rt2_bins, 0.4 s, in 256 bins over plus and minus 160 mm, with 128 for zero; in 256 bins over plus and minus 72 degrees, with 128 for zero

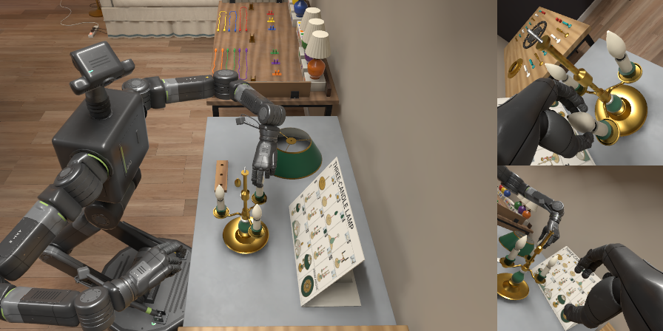R 333 -374 339, 35 54 -76, 41 64 65, 49, tips 15 15 124, 24 79 125, 6 78 125, -10 40 66, -22 39 60. L 493 58 235, 0 1 -100, 6 100 1, 30, tips 15 -24 124, 24 -69 125, 6 -69 125, -10 -43 56, -22 -41 51. Base. Camera 612 -890 1197, -12 72 -69, 99 16 0

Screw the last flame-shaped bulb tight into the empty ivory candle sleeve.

0 127 128 128 128 128 128 125 128 128 128 128 128 128 128 128 128 128 128 128 128 128 128 127 128 128 128 128 196 168 128 129 128 128 127 128 128 128 128 128 131 131 128 129 131 128 128 128
